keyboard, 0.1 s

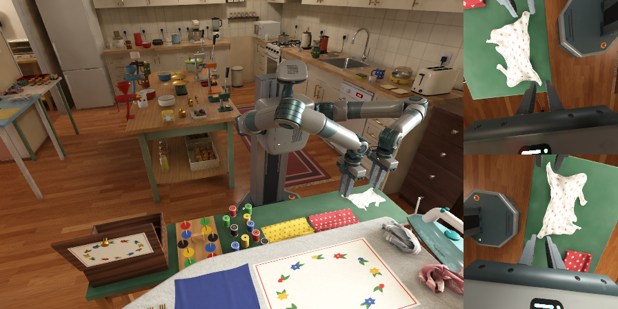R 507 802 906, 1 100 0, 28 -1 -96, 26. L 671 803 963, -1 100 -1, -26 0 96, 26. Base. Camera 1633, -2 54 84, 100 3 0

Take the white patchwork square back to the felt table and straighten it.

R> f3 L> d1 f3 s1
